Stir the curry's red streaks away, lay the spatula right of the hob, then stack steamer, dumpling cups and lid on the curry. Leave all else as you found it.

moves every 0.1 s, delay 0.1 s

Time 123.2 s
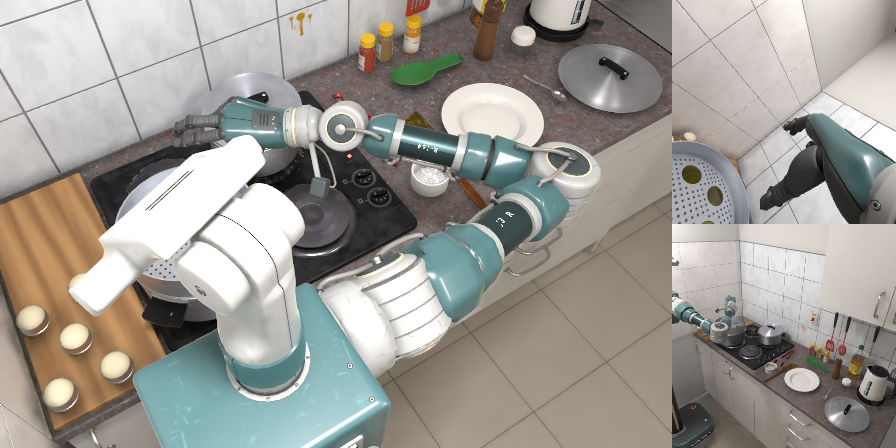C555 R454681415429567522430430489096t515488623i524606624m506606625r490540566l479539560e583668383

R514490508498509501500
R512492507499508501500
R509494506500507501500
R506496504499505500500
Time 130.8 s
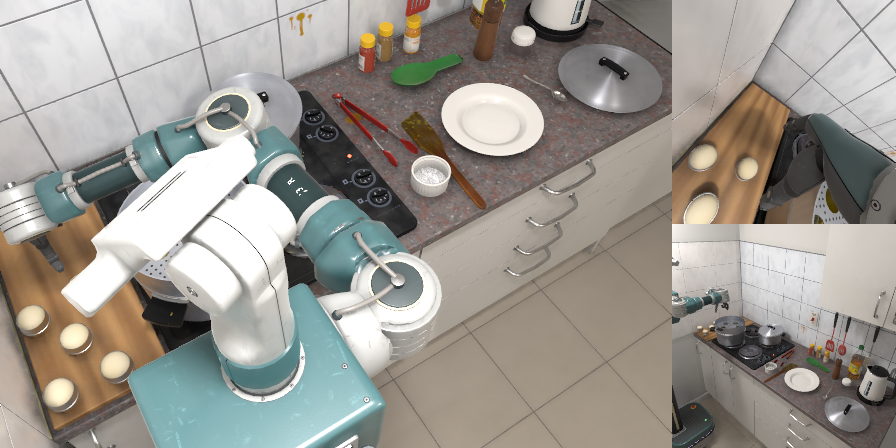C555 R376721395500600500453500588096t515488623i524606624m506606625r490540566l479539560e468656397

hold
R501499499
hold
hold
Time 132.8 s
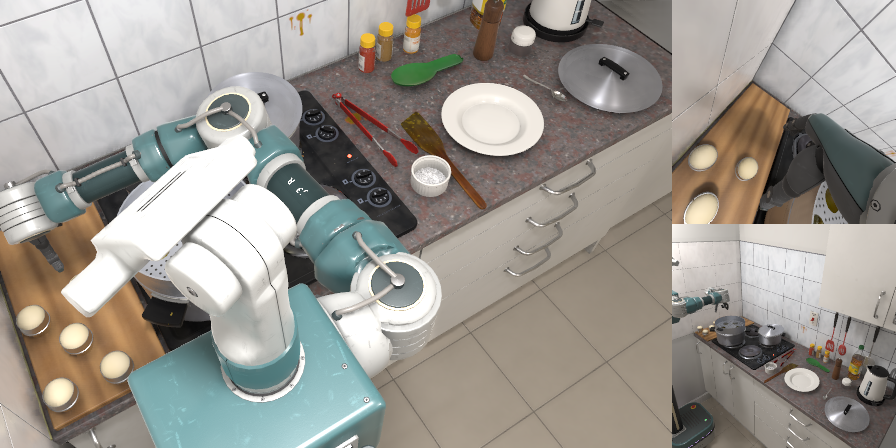C555 R376721395500600500453500588096t515488623i524606624m506606625r490540566l479539560e468656397

hold
hold
hold
hold
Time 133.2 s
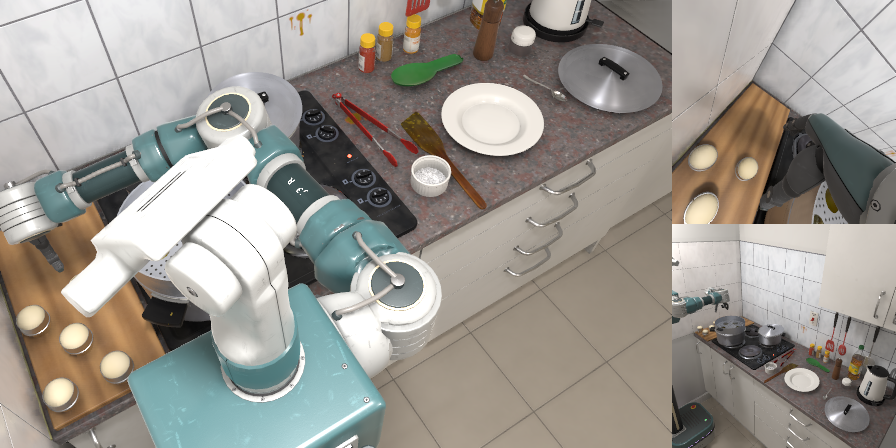C555 R376721395500600500453500588096t515488623i524606624m506606625r490540566l479539560e468656397

hold
hold
hold
hold
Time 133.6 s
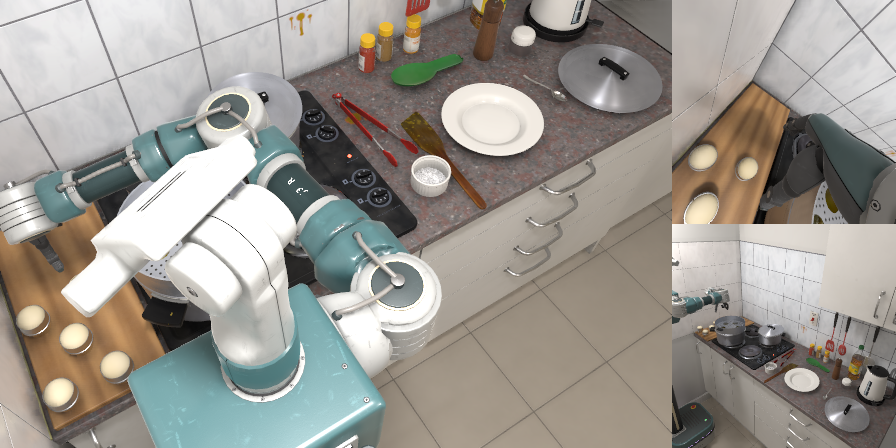C555 R376721395500600500453500588096t515488623i524606624m506606625r490540566l479539560e468656397

hold
hold
hold
hold
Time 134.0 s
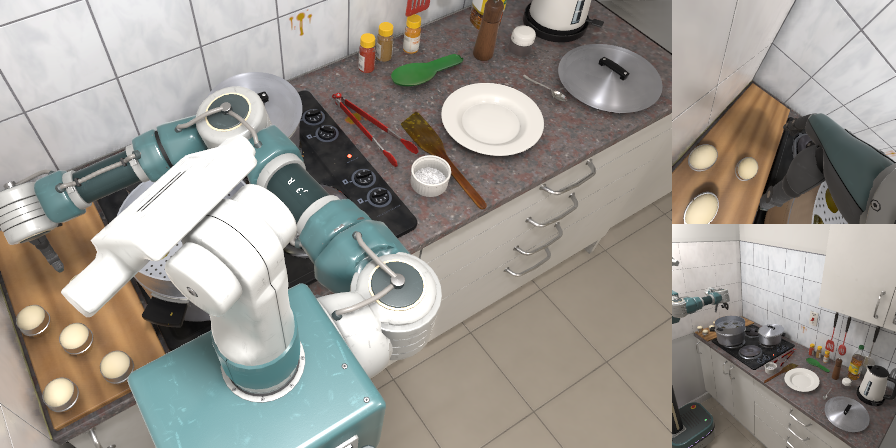C555 R376721395500600500453500588096t515488623i524606624m506606625r490540566l479539560e468656397

hold
hold
hold
R500510499t500509501i500493501m500496500
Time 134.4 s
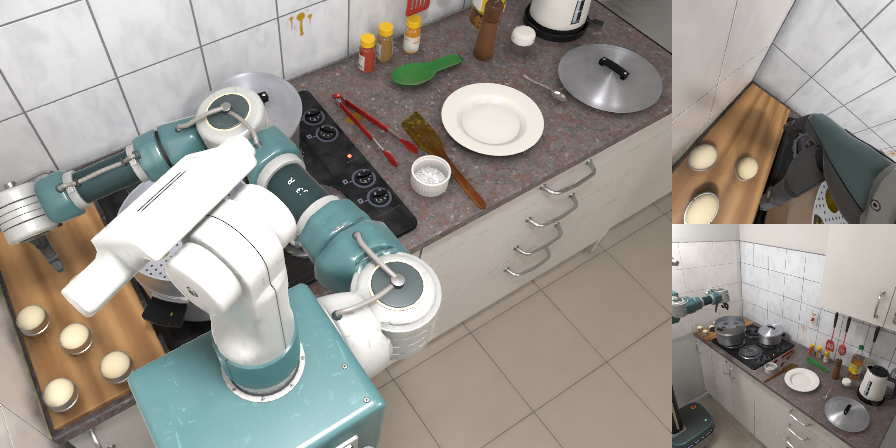C555 R376721395500600500453500588096t515488623i524606624m506606625r490540566l479539560e468656397

R499523499t500515501i500487501m500490500e499528498
R499534500t500508501i500487501m500488500e501542497
R499539501t500506500i500496500m500489500e501545494
R499541500t500503500i500497500m500495500e502545491
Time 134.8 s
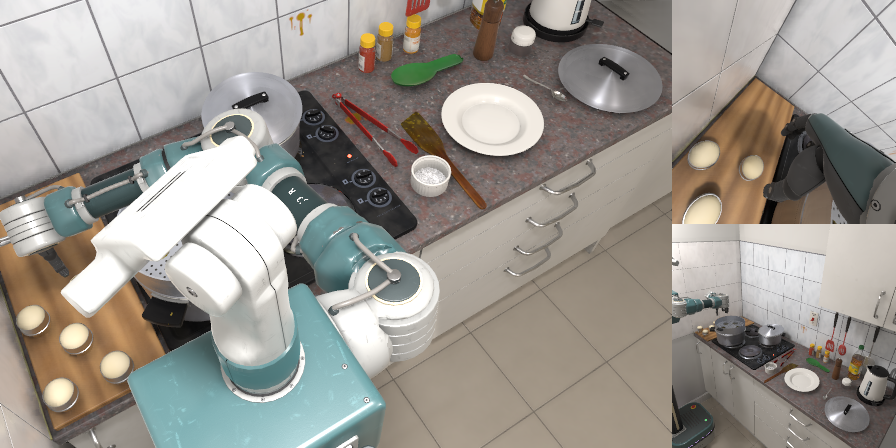C555 R376734396500600499453501588078t515500624i523592626m506593625r490540566l479539560e468671396

R499540499t500504500i500499500m501500500e501543488
R500533499t500511501i500494500m500497500r500500498l500500498e502535489
R500524500501500500500t500501500i500499500m500499500r501500500l500499500e502526490
R500512500t500498500r500500501l500500501e501516493
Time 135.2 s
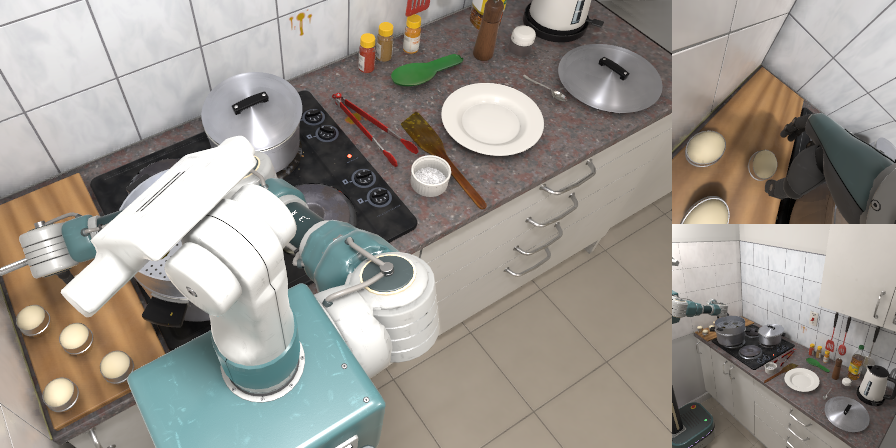C555 R375748396500600500453500588067t515508625i523588626m506590625r490540565l479539559e469686391

Rr500500501e499505497
Ri500501500
hold
R501501498
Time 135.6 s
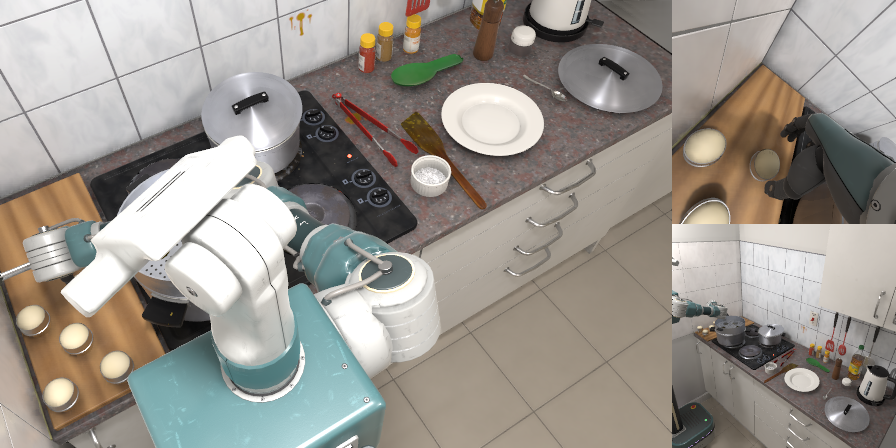C555 R375749396500600500453500588072t515503625i523590626m506591625r490540566l479539560e469687391

R501509498
R501517497
R501521497500500501500
R501521498
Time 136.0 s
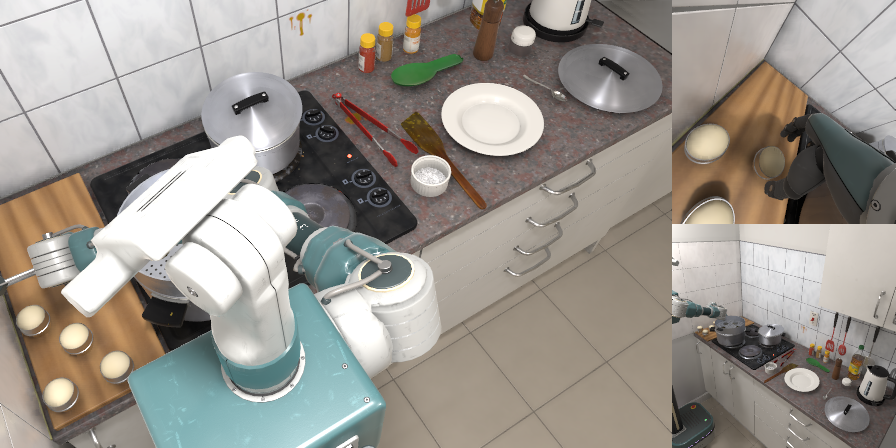C555 R375755396500600500453500588072t515503625i523590626m506591625r490540566l479539560e469690389

R501519498
R500515499
R501508499
R501502499
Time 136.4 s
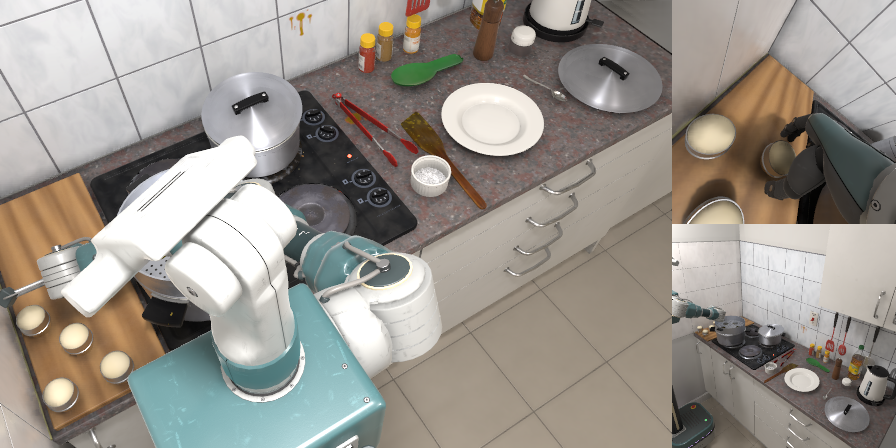C555 R376762395500600500453500588072t515503625i523590626m506591625r490540566l479539560e469694387

hold
hold
hold
hold
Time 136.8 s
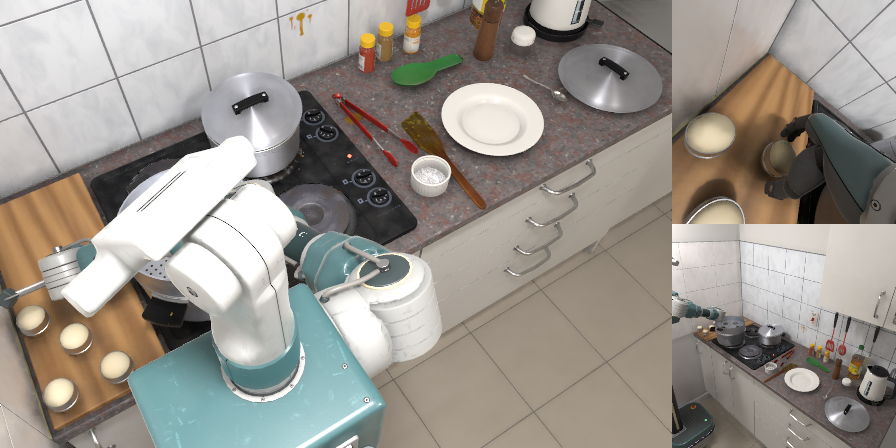C555 R376762395499600500453500588072t515503625i523590626m506591625r490540566l479539560e469694387

R501500500
hold
hold
hold
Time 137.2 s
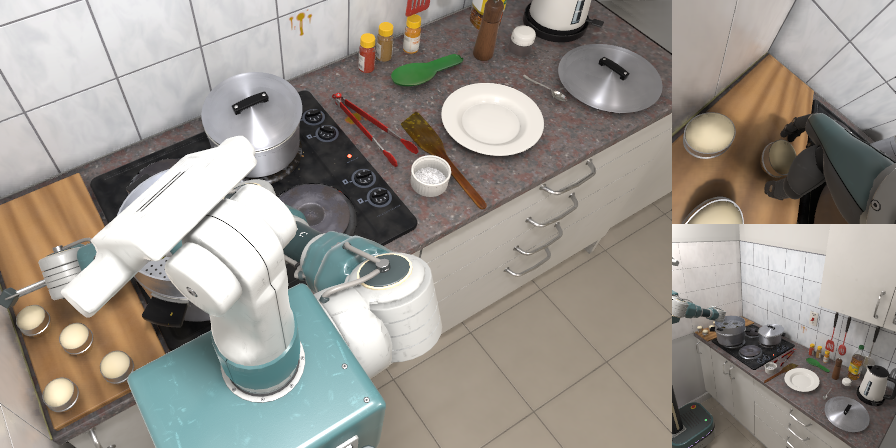C555 R376762395499600500453500588072t515503625i523590626m506591625r490540566l479539560e469694387

Rt500504500i500496500m500495500
hold
Rt500504500i500496500m500495500
Rt500504500i500496500m500495500
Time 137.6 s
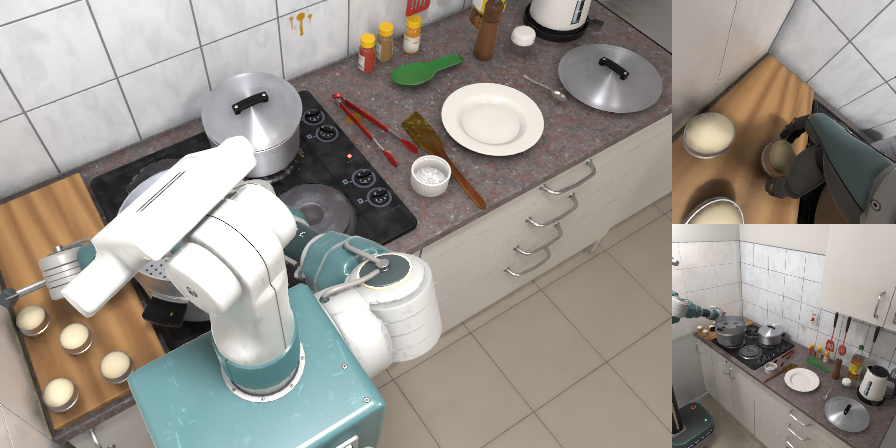C555 R376762395499600500453500588064t515507625i523586626m506586625r490540566l479539560e469694387

Rt500504500i500496500m500495500
Rt500504500i500496500m500495500
Rt500504500i500496500m500495500
Rt500504500i500495500m500495500
